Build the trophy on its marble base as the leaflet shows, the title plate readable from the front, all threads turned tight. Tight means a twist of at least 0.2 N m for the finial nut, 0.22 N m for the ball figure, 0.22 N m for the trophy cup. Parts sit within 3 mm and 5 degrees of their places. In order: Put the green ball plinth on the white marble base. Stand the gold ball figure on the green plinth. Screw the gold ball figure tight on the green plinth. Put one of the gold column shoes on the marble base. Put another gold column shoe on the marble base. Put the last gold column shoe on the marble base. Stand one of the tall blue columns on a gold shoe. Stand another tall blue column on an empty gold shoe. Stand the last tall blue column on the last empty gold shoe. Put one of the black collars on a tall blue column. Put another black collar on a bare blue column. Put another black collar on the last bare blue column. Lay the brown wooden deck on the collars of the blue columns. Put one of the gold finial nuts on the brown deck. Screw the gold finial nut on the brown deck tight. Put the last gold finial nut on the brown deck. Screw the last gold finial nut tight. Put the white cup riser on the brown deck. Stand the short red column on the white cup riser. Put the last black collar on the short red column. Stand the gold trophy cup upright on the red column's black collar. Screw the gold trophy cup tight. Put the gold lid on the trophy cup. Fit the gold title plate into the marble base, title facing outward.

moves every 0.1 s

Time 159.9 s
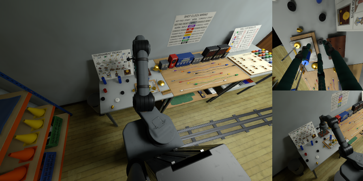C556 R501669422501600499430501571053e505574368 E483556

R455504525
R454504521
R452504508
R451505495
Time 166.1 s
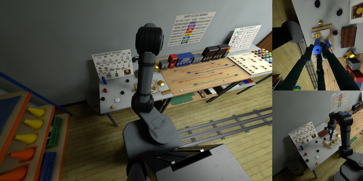C556 R517643385500600500430500571032e511544332 E483556

hold
hold
R500502500
R500504500
R499504500
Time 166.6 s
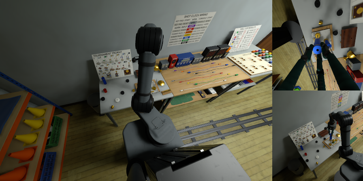C556 R517643385500600500430500571032e511544333 E483556

R499504500
R500504500
R500504500
R500503500
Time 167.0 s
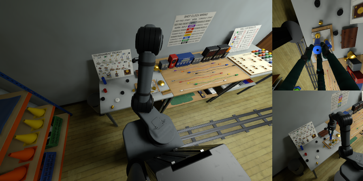C556 R517645385500600500430500571032e511544334 E483556

hold
hold
hold
R500510500
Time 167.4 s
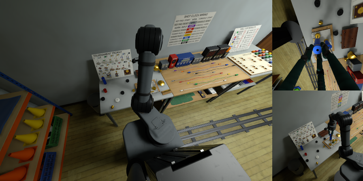C556 R517646386500600500430500571032e511544334 E483556

R500521500
R500528501
R500530500
R500531500
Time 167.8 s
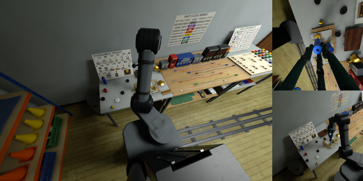C556 R517659385500600499430500571032e511547339 E483556

R500530500
R500530500
R500530500
R500526500
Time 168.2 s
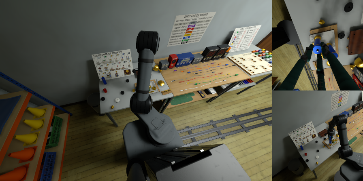C556 R517672386500600499430500571032e512553347 E483556

R500521500
R500516500
R500512500501500500513
R500506500
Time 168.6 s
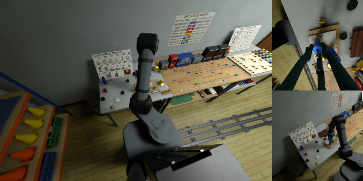C556 R517679386500600500430500571034e512557351 E483556

hold
hold
R500500500
hold
hold
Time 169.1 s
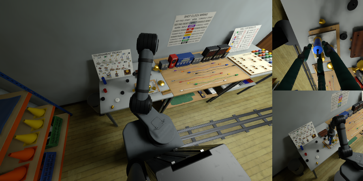C556 R517679386500600500430500571045e512557351 E483556

R500487500
R499474500500500500530
R496468502500501502500
R490471507499502504500
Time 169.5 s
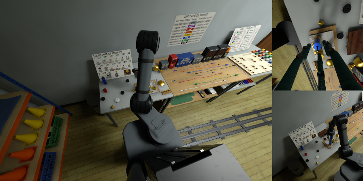C556 R515668387498600501431498572055e512552346 E483556

R478486516499505508500
R466502524499508512500
R459510528498509515500
R457512530498510516500
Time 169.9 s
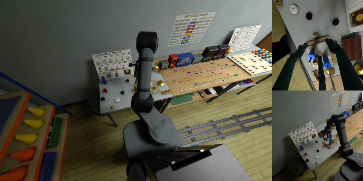C556 R501668396481598499440489580075e512555351 E483556

R456513531499510517500
R456513531498510517500
R456513531498510517500
R455513531497510517500
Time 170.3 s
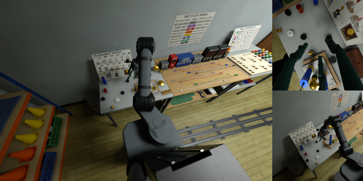C556 R482674409459591499456481588075e511567364 E483556

R455513530497509518500
R454513527496510519500
R453514516494511520500e496539517
R451516504492511522500e495540513
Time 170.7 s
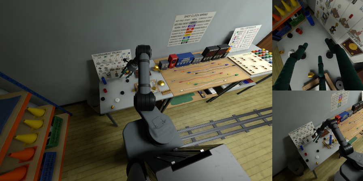C556 R462680418436577499475481595075e510583373 E483556

R450517498492511523500e494541510
R451517496491511524500
R452517495489510524500
R452517494489508523500
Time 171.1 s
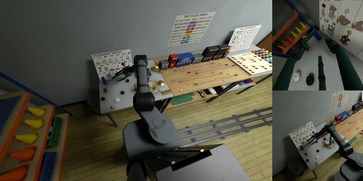C556 R441687416414551499494491599075e507602378 E483556

R452517496490507519500
R453517496492505515500
R461513497496503509500
R473510499
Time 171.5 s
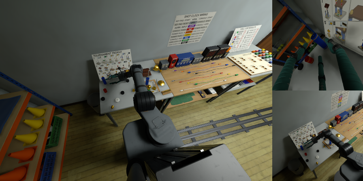C556 R423693415406534499499500600075e500622377 E483556

R486505501
R496502501
R500501500500501500500
hold
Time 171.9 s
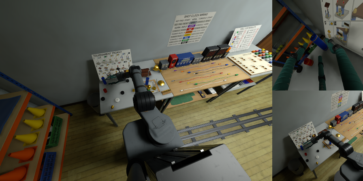C556 R420694415406534500500500600075e497625376 E483556

hold
hold
hold
R492503501
R483506501
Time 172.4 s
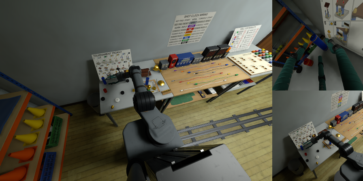C556 R419694415406534501501500600075e496626376 E483556

R478508500
R480508501
R482507501
R484506501
